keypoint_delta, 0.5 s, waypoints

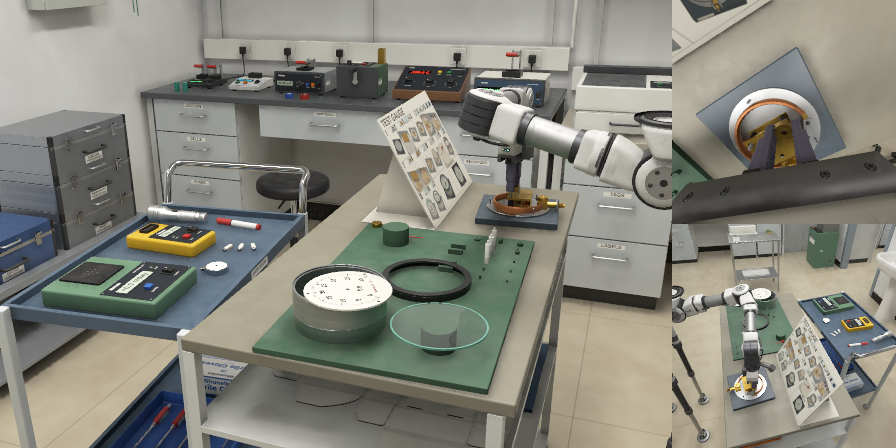R 445 562 1787, 1 100 -1, 57 0 82, 22. Base. Camera 632, -1 35 94, 100 2 0

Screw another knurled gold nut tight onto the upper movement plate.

R499500499506500538497500462 B500500500
